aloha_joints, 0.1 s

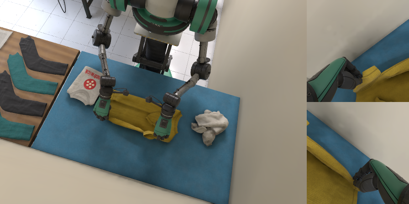R joints 30 19 -30 96 6 -68 33, 592 -125 43, 16 2 -99, 99 0 16, 0, tips 14 38 125, 22 50 126, 5 49 126, -13 47 122, -28 49 109. L joints 35 19 -23 97 10 -74 26, 614 164 104, 17 0 -99, -99 -1 -17, 0, tips 14 -38 125, 20 -51 126, 3 -48 126, -13 -47 122, -28 -49 109. Torso joints 267. Base. Camera 807 115 1031, -36 -2 -93, -28 96 9
[0.614, 0.329, -0.405, 1.699, 0.169, -1.296, 0.452, 0.00, 0.014, -0.038, 0.125, 0.020, -0.051, 0.126, 0.003, -0.048, 0.126, -0.013, -0.047, 0.122, -0.028, -0.049, 0.109, 0.532, 0.329, -0.522, 1.681, 0.102, -1.187, 0.575, 0.00, 0.014, 0.038, 0.125, 0.022, 0.050, 0.126, 0.005, 0.049, 0.126, -0.013, 0.047, 0.122, -0.028, 0.049, 0.109, 0.267, 0.000, 0.000, 0.000]

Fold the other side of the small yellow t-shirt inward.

[0.539, 0.358, -0.396, 1.821, 0.151, -1.321, 0.478, 0.00, 0.017, -0.062, 0.116, 0.019, -0.035, 0.120, 0.004, -0.041, 0.123, -0.013, -0.047, 0.122, -0.028, -0.049, 0.109, 0.503, 0.342, -0.525, 1.727, 0.074, -1.186, 0.589, 0.00, 0.017, 0.060, 0.116, 0.020, 0.037, 0.120, 0.005, 0.041, 0.122, -0.013, 0.048, 0.122, -0.027, 0.049, 0.109, 0.267, 0.000, 0.000, 0.000]
